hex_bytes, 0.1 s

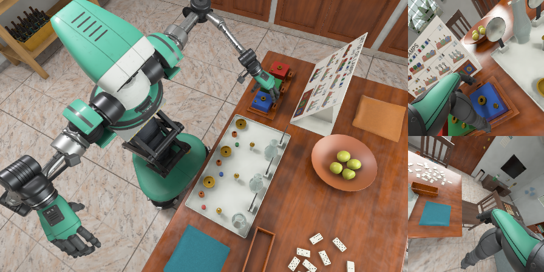R -378 657 97, 0 100 0, 53 0 -85, 96, tips 15 -12 123, 21 106 124, 4 106 125, -13 107 122, -28 104 102. L 191 997 741, 1 100 2, -87 0 49, 96, tips 15 12 123, 23 -105 124, 6 -106 126, -10 -40 66, -22 -39 60. Base. Camera 1092, -9 88 47, 99 10 0

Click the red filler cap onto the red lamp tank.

8008008008008008000008008008008008008008008008008008008008008008008477F97FC7FF7FF80E0008007DA80680F8107FF7F780F801800800800800800800800800800
